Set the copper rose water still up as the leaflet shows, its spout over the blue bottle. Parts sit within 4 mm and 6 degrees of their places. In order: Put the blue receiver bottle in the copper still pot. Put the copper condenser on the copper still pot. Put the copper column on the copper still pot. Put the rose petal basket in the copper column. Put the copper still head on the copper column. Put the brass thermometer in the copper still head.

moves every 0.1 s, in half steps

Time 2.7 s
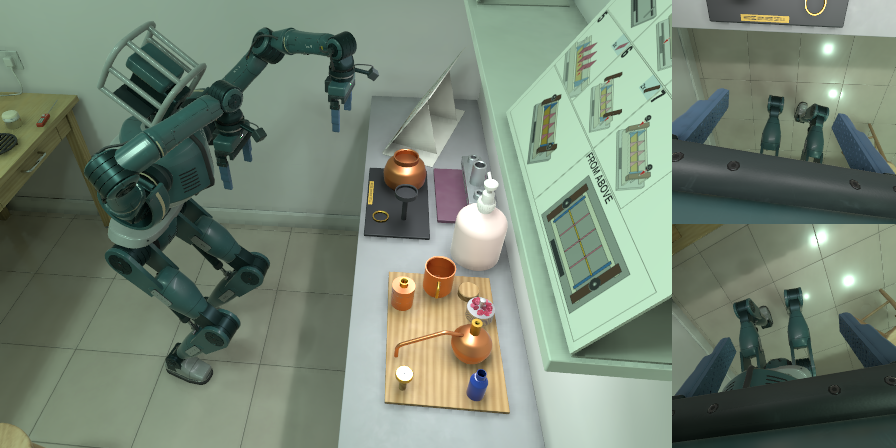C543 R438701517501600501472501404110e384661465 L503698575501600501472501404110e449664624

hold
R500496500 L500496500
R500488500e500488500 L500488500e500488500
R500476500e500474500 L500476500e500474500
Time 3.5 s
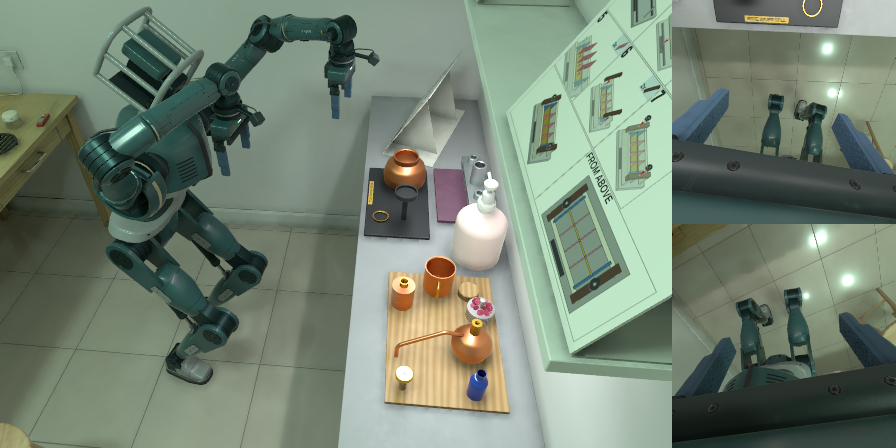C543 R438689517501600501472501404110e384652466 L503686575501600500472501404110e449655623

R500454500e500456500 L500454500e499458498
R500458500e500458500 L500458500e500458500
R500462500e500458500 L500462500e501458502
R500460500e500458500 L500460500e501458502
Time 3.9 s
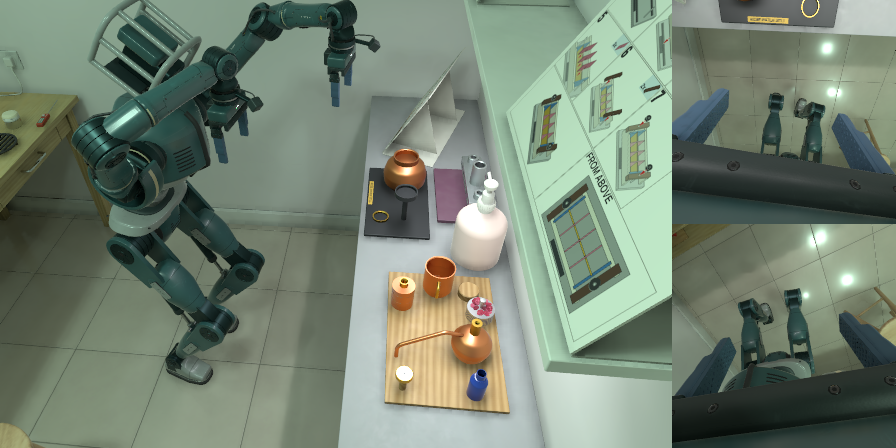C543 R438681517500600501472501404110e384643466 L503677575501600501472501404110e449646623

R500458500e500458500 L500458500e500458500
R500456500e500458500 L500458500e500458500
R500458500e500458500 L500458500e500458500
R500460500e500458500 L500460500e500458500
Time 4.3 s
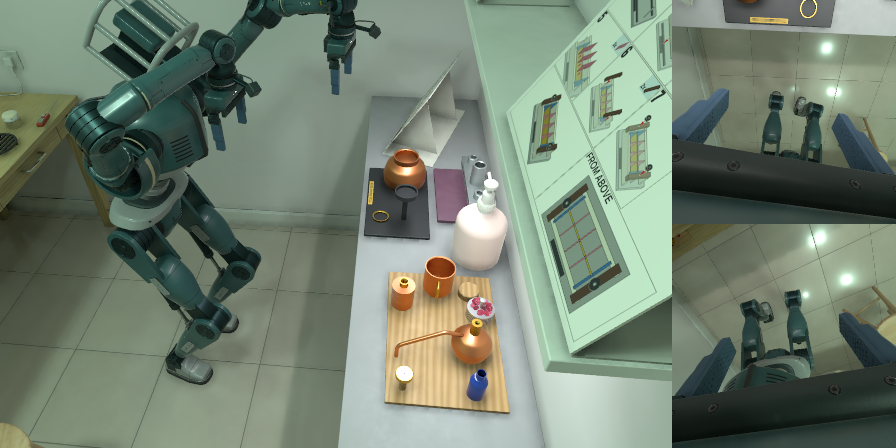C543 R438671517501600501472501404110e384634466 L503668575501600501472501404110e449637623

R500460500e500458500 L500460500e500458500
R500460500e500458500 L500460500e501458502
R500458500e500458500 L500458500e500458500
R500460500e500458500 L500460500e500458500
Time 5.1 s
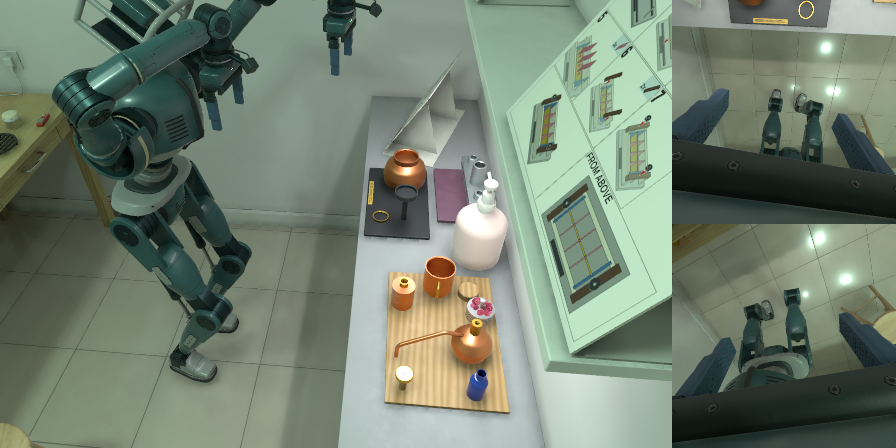C543 R438659517501600501472501404110e384619465 L503656575501600501472501404110e449622624

hold
hold
hold
hold
B502498498
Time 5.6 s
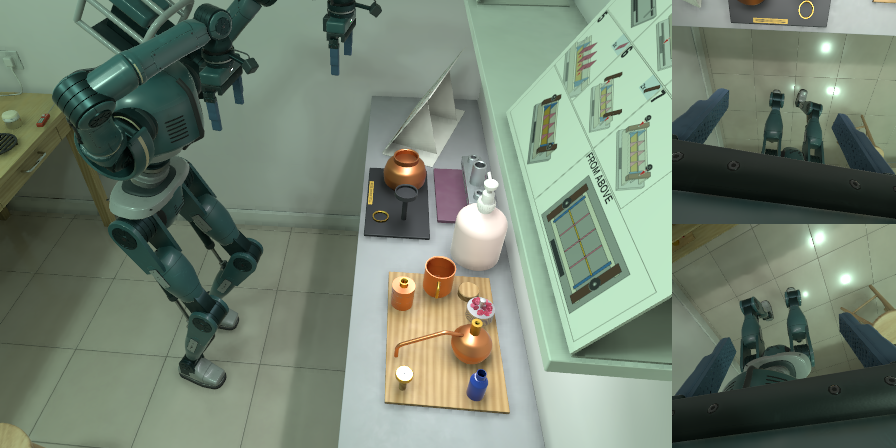C543 R438659517501600501472501404110e384619465 L503656575501600501472501404110e449622624

B507494495
B512489491
B518484487
B522480483
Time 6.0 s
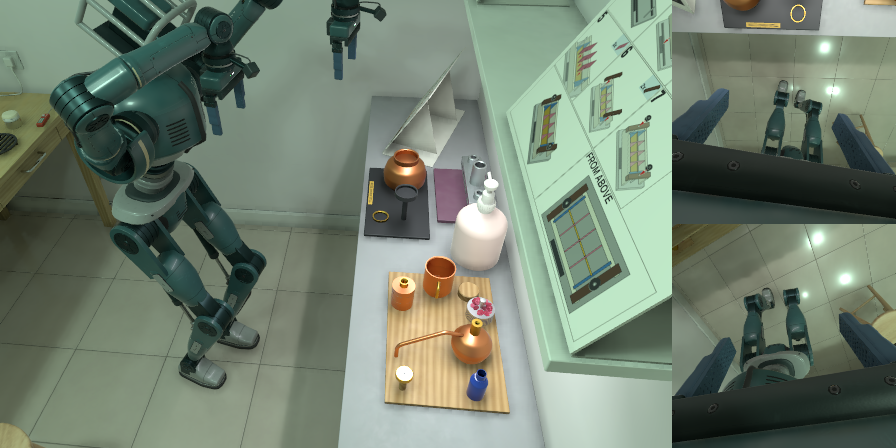C543 R440659510501600501470501405110e385619460 L506656566501600500469501405110e454622617

B526476480
B530473477
B534469474
B537466471
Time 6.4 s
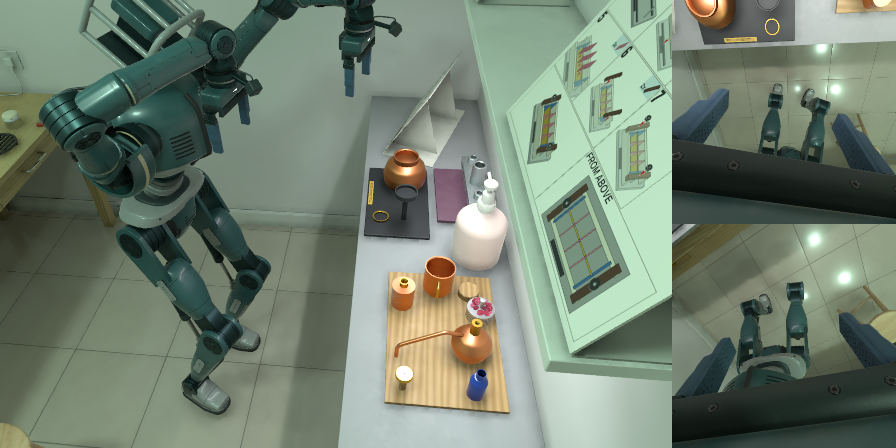C543 R444659491501600500463501407110e386619445 L514656543501600500463501407110e465622597

B539464470
B540462468
B542461467
B543460466
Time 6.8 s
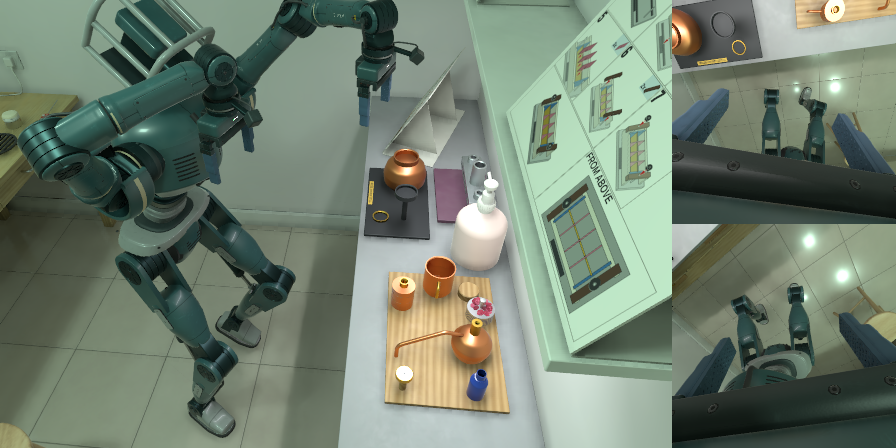C543 R448659464501600501455501411110e386619423 L522656509501600500455501411110e479622567

B543460466
B543460466
B542461467
B541462468
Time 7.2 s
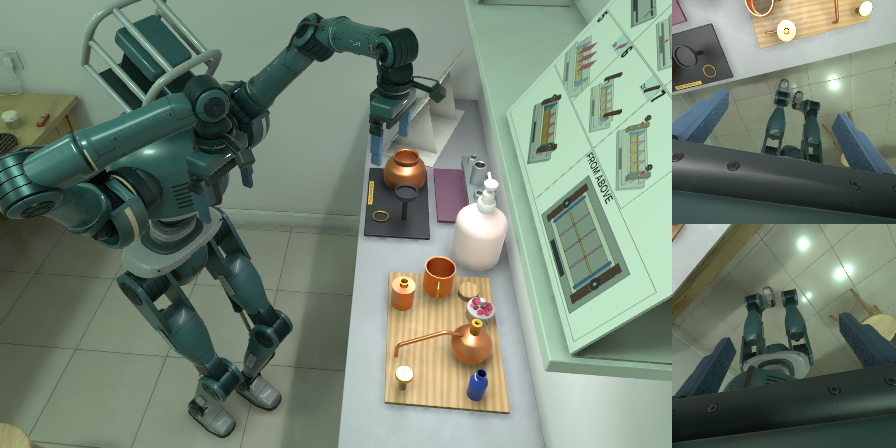C543 R449659435501600501446501416110e384619401 L528656473501600500446501416110e490622535

B539463470
B537466472
B534469474
B530473476
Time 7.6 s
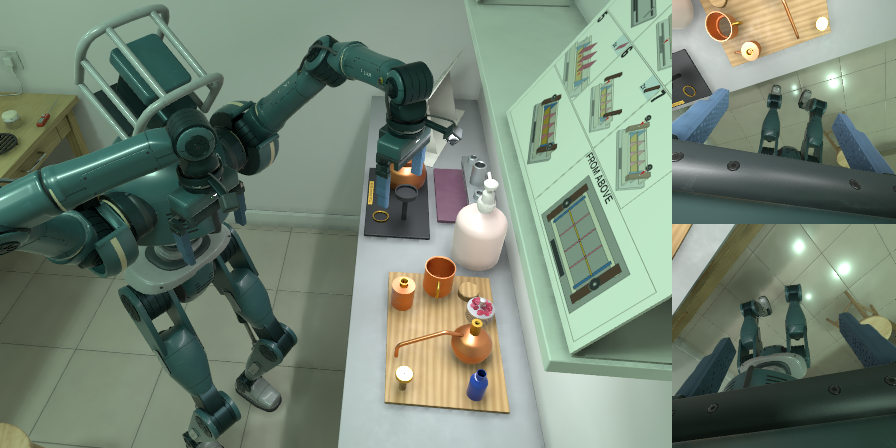C543 R448659410501600501439501421110e380619381 L530656441501600500439501421110e497622506

B526476480
B522480483
B517485487
B512489490
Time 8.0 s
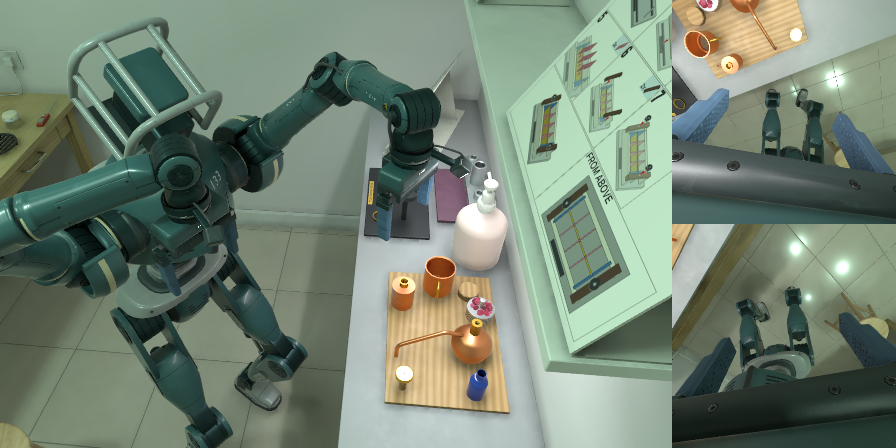C543 R447659394501600501435501424110e377619370 L529656421501600501435501424110e501622488

B507493494
hold
hold
hold
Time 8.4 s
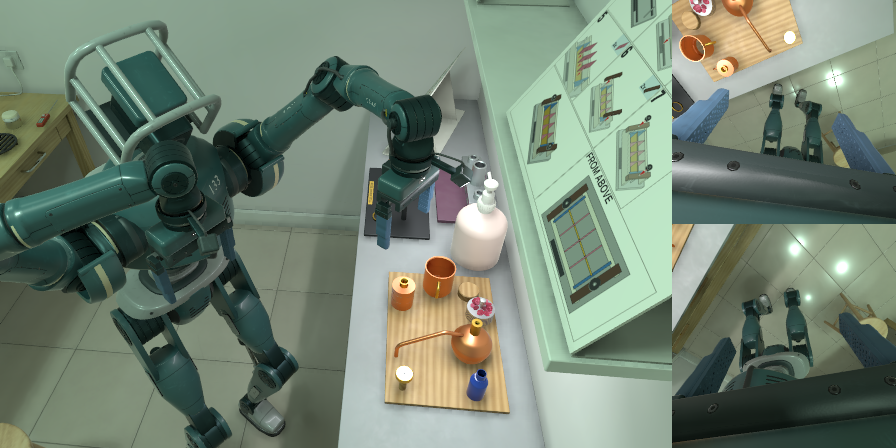C543 R446659392501600501434501424110e376619368 L529656418501600500434501425110e501622485

hold
hold
hold
hold
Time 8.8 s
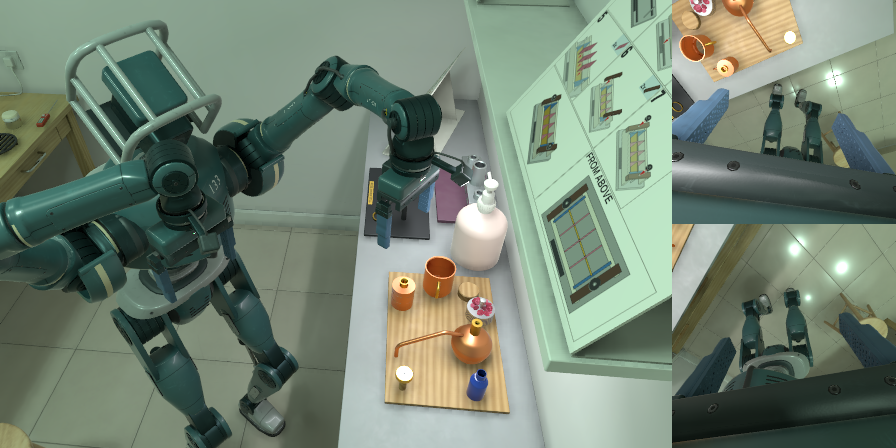C543 R446659392501600500434501424110e376619368 L529656418501600500434501425110e501622485

L510518499
L522540494499500499460e527522506
L535562491496498496460
L543574488493498493460e537534515
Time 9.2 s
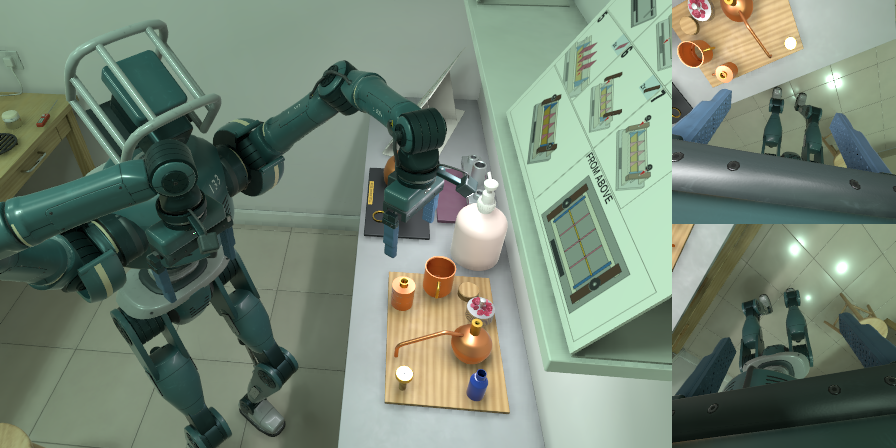C543 R446659392501600500434501424110e376619368 L533663417502600499435501424100e505625486

L547584487492498491464e537540515
L549590486491498490500e542548514
L552592486491496490500e540550512
L552592486491496490500
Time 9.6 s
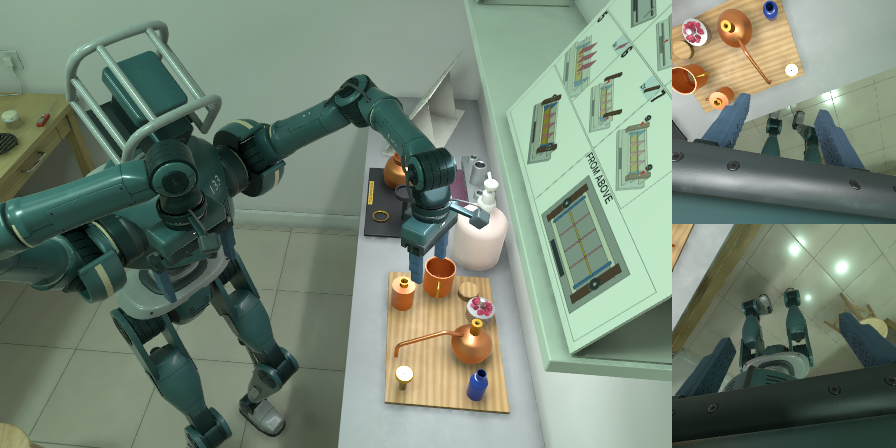C543 R446659392501600500434501424110e376619368 L542679414508599494436500423069e513635489

L553592485491498490500
L552590486492498488500
L552592486492498488500
L552592486491496490500
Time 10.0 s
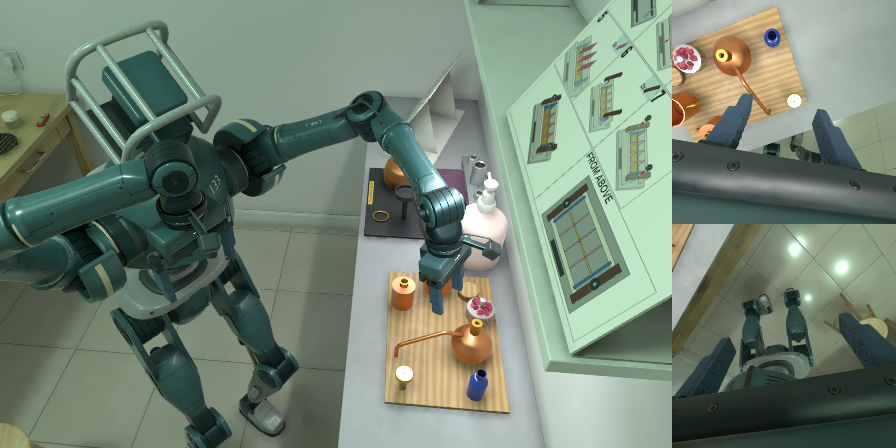C543 R446659392501600500434501424110e376619368 L554701410517598487437501422064e519644488

L553592487491496490500e524556494
L553590487492498488500
L553590487491498487500
L553590485491496487500
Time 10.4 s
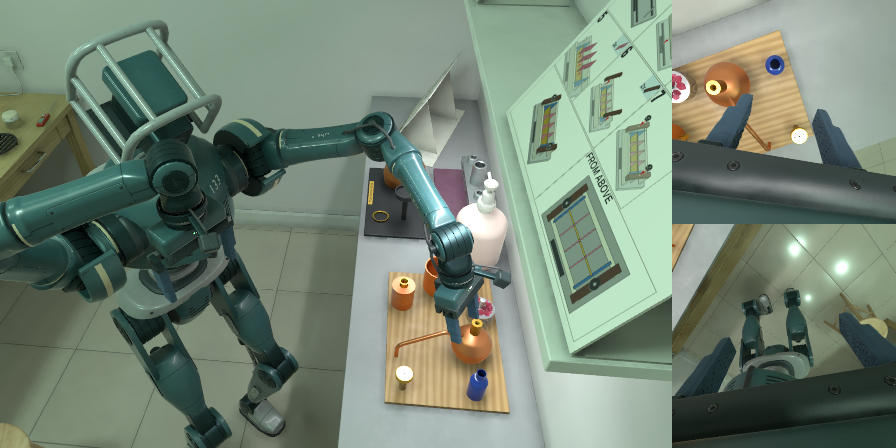C543 R446659392501600500434501424110e376619368 L565720407525595481439500421064e523655486

L552592486491496490500
L550590487491498490500
L543578488493498490500
L535566491495498491500
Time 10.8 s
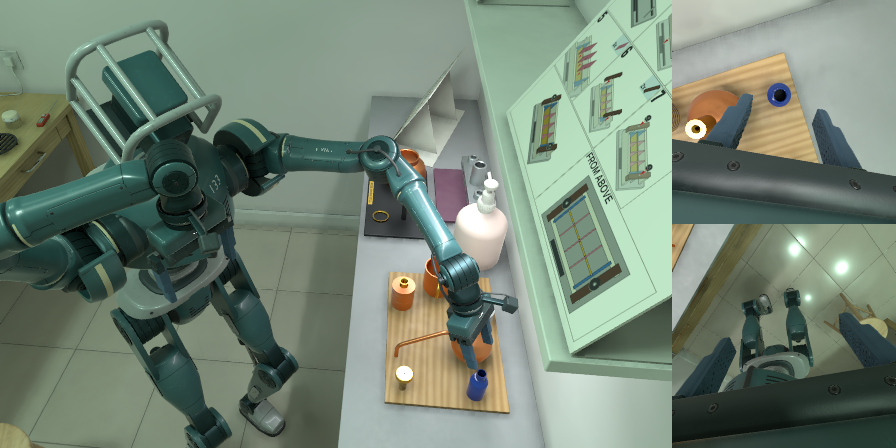C543 R446659392501600500434501424110e376619368 L576739405532592477441500419064e524667482

L523550493
L516538497497500497500
L509520498
hold
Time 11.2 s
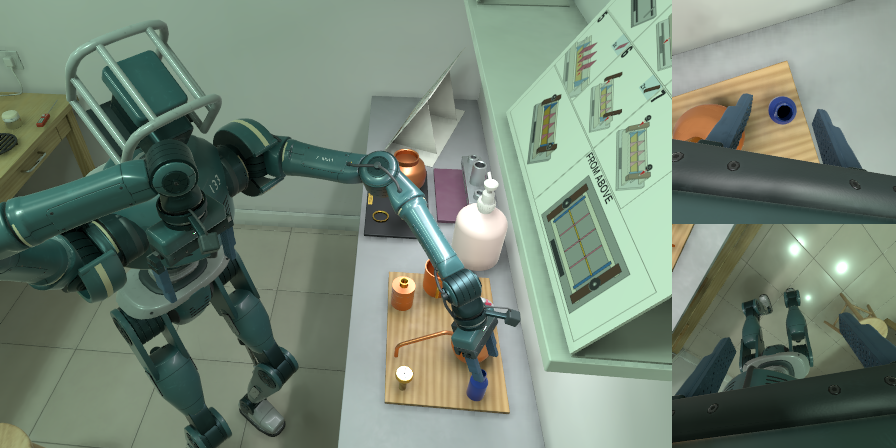C543 R446659392501600500434501424110e376619368 L579747404534591475441500419064e524674479

hold
hold
L499516496
L497534494
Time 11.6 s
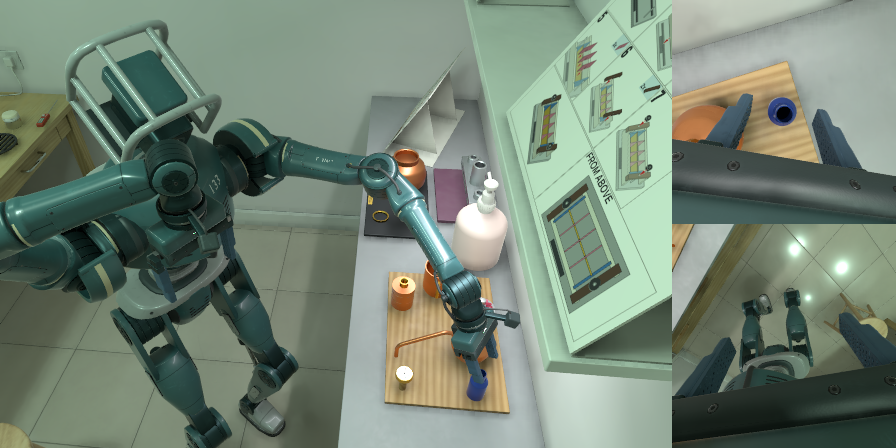C543 R446659392501600500434501424110e376619368 L579748403534591475441500419064e524674479

L497556494
L499566496499500499500
L500564497
L500554500
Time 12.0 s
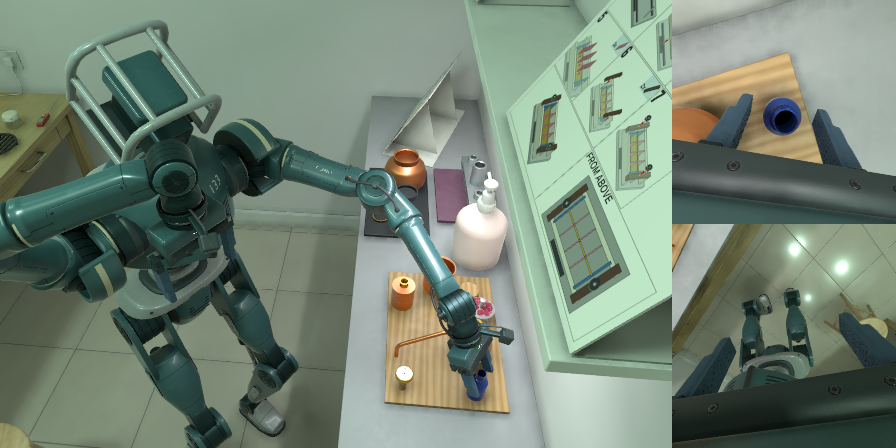C543 R446659392501600500434501424110e376619368 L579762402534590475441500419064e522682475

L500540500
L500528500
hold
L499504499
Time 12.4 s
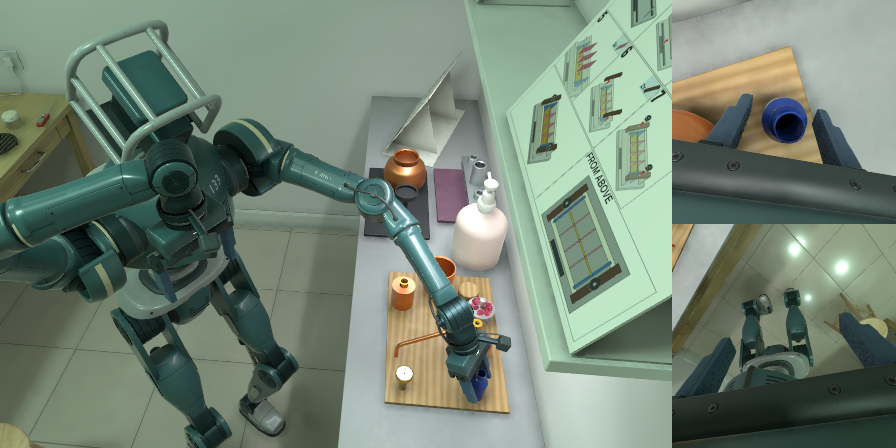C543 R446659392501600500434501424110e376619368 L579767402534590474441500419064e521687474

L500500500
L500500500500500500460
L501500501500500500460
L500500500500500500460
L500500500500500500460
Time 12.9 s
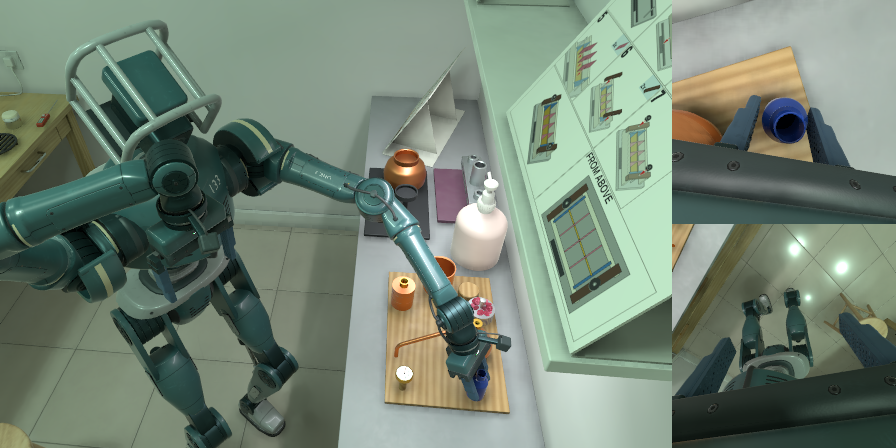C543 R446659392501600500434501424110e376619368 L579767402534590474441500419044e521687474

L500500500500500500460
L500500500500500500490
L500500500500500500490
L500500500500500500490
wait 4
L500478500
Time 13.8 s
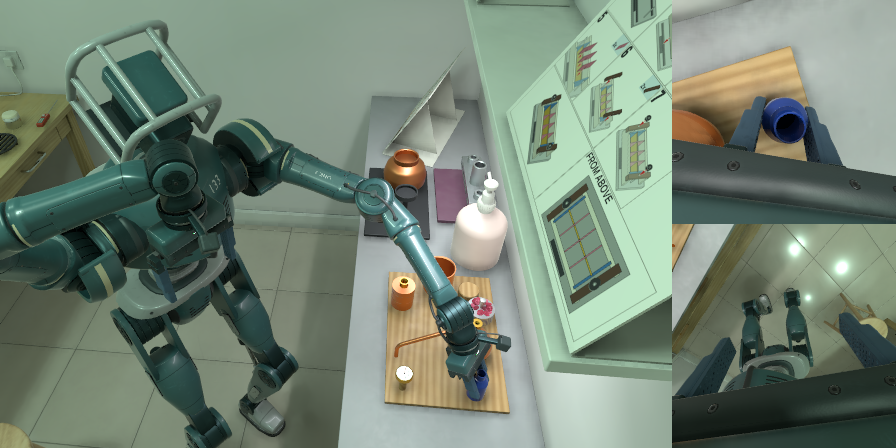C543 R446659392501600500434501424110e376619368 L579767402534590474441500419039e521687474

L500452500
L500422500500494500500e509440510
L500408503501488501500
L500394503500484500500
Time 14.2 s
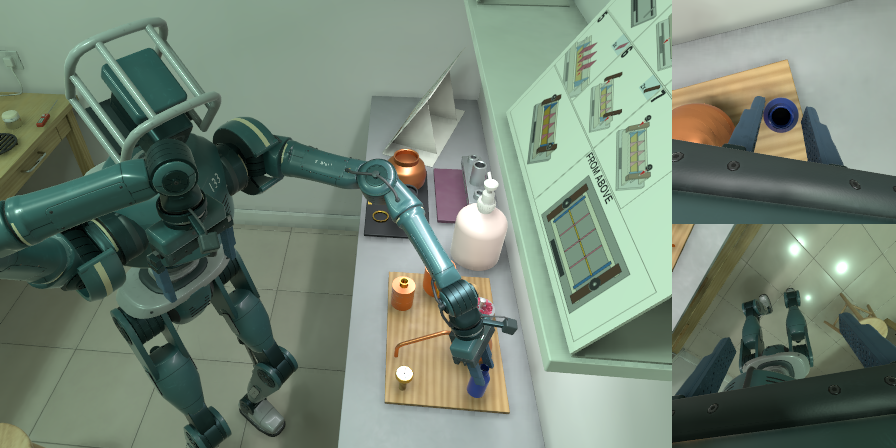C543 R446659392501600500434501424110e376618367 L579750402536590476446500416040e523676476

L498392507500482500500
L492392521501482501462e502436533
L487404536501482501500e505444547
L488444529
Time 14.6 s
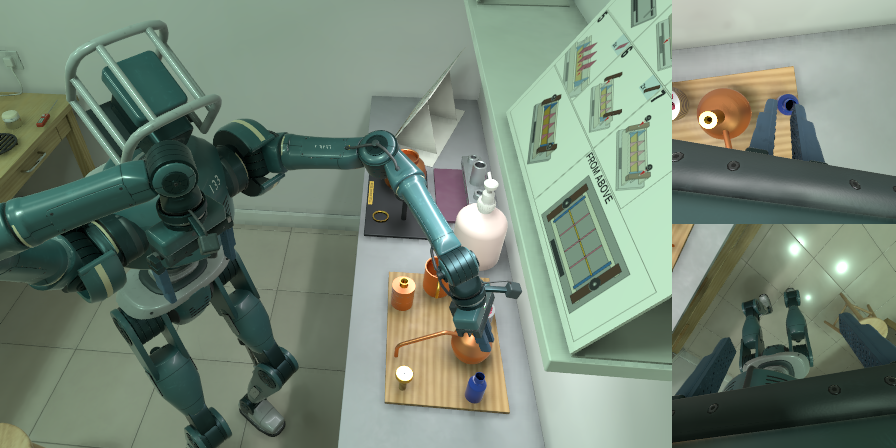C543 R446659392501600500434501424110e376619368 L577729407539590481457500410011e524663483

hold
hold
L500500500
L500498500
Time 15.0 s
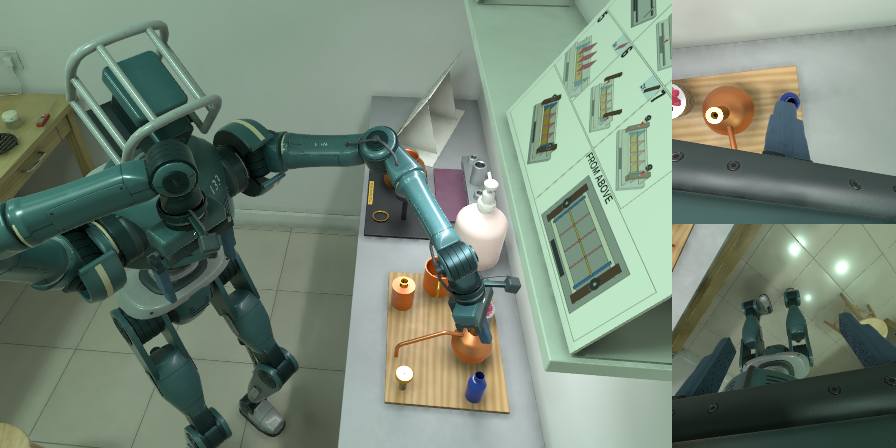C543 R446659392501600500434501424110e376619368 L577728408538590482457500410000e524661485

hold
L500508497500500500540
L502522490500502500540
L504540483500506500540
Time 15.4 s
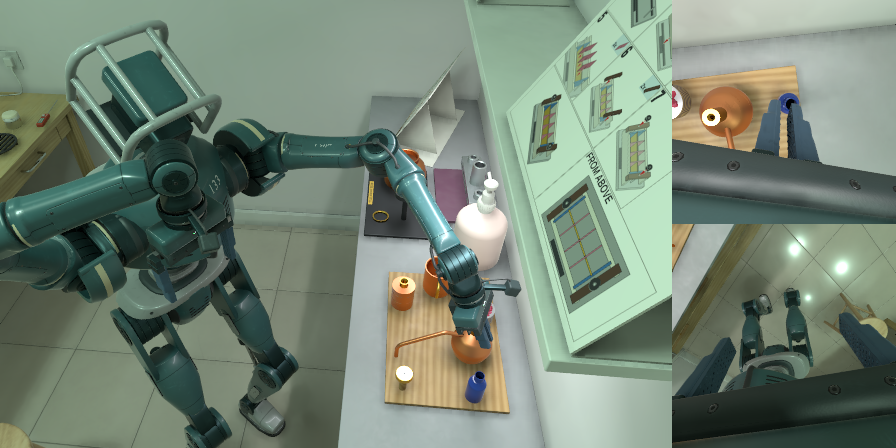C543 R446659392501600500434501424110e376619368 L577731407538591481456500410014e524662484

L504556478500516500540
L506562476500524500540
L504558478500524500537
L502550482499518499500
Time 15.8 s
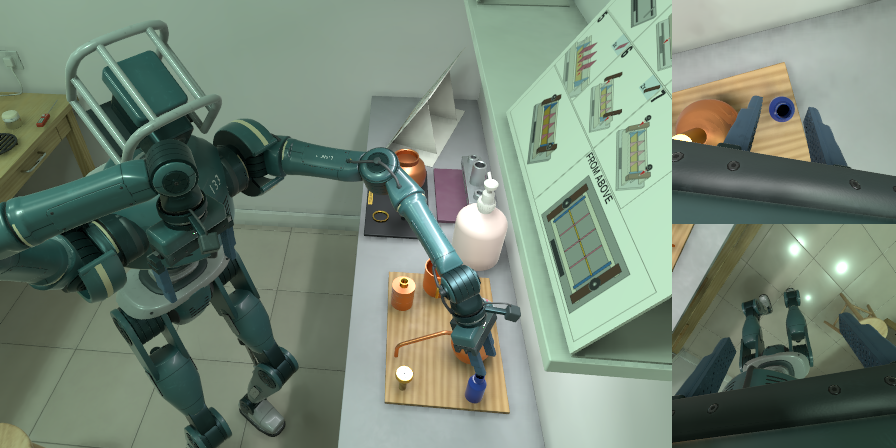C543 R446659392501600500434501424110e376619368 L578743402535591476443500418050e524671479

L501538489
L500526494
hold
hold
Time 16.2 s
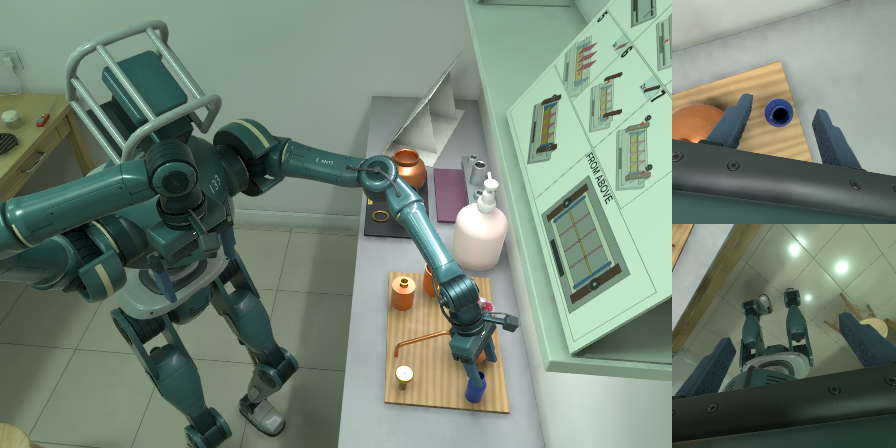C543 R446659392501600500434501424110e376619368 L578748401535590475441500419064e523675477

hold
L501516501
L500534500
L500554500
L500562500
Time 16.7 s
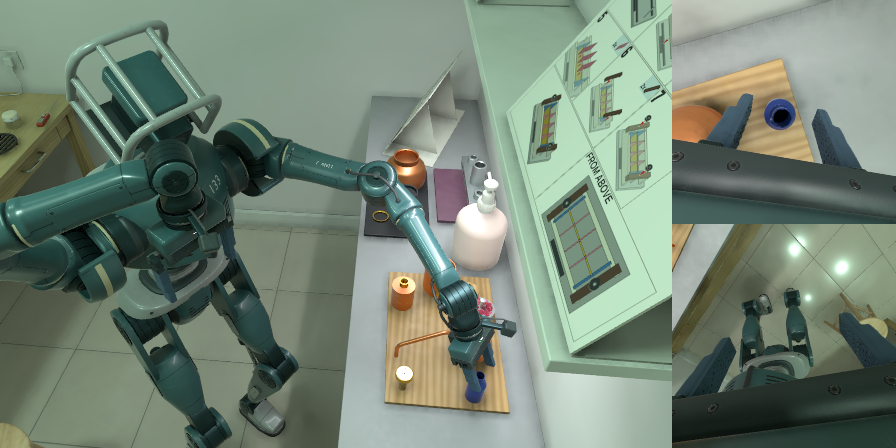C543 R446659392501600500434501424110e376619368 L578754401535590475441500419064e523679476

L500564500
L499554499
L500538500
L500524500
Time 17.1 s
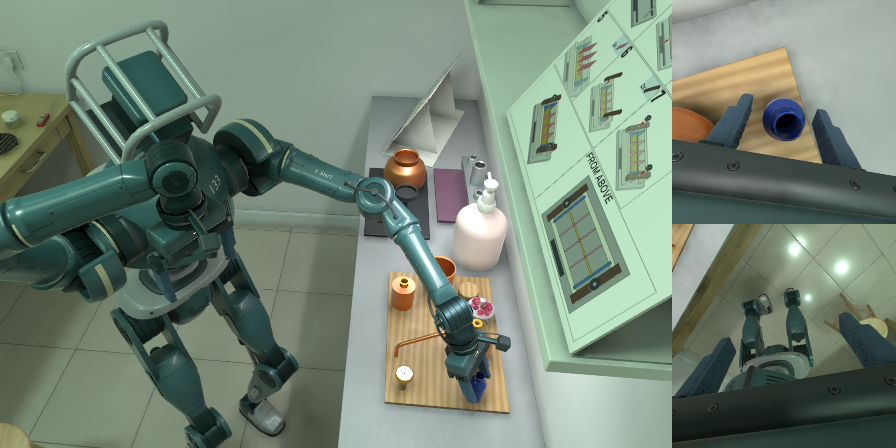C543 R446659392501600500434501424110e376619368 L578765401534590475441500419064e521687473

L500512500
hold
hold
L501500501500500500460
L501500501500500500460
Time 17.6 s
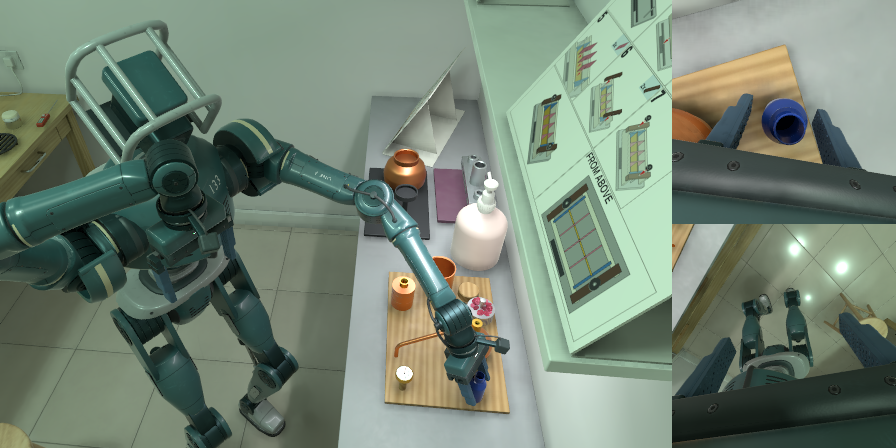C543 R446659392501600500434501424110e376619368 L578767401535590475441500419064e521688473

L500500500500500500460
L500500500500500500460
L500500500500500500460
L500500500500500500462
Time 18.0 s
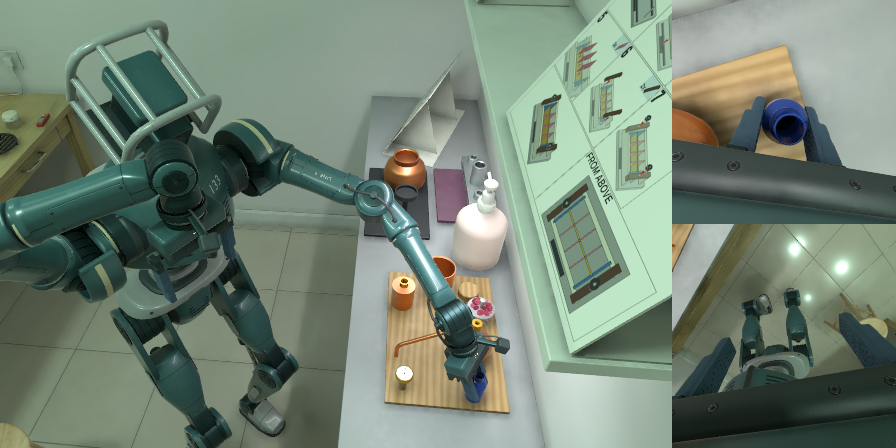C543 R446659392501600500434501424110e376619368 L578767401534590474441499419038e521688473

hold
hold
L500476500
L500450500
L500422500500496500500
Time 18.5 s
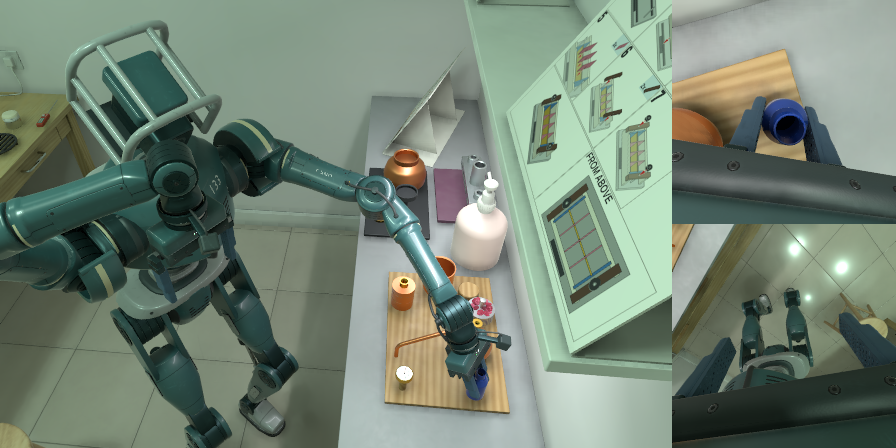C543 R446659392501600500434501424110e376619368 L578762401535590475441500419038e522684475

L499408501501490501500
L500394503501484501500e504430507
L497388505500482500500
L492392521500482500500
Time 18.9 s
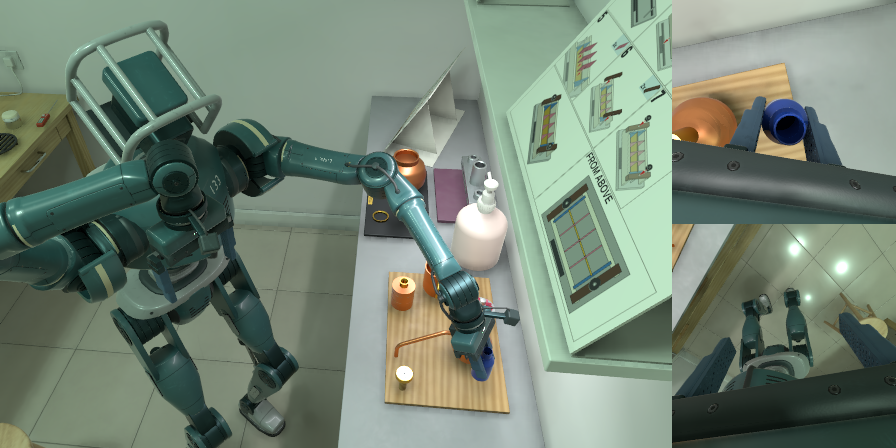C543 R446659392501600500434501424110e376619368 L578744401536590478448500414038e523670478

L485400543500482500500
L473430572501480501500
L462464593500480503500e512458600
L457498605500482503500e511480608
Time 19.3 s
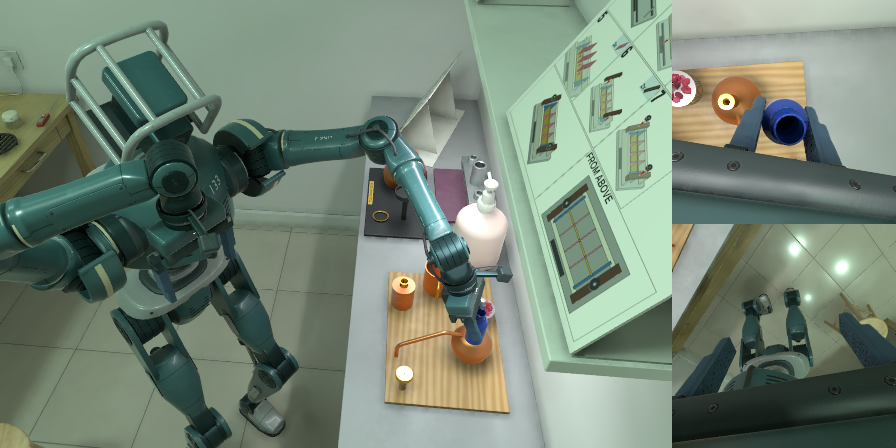C543 R446659392501600501434501424110e376619368 L573725415540590484462500407038e525658493

L456518607501482501500e508502608
L456526607501482501500e504516604
L456528607501482501500
L456530607501482501500e492526599
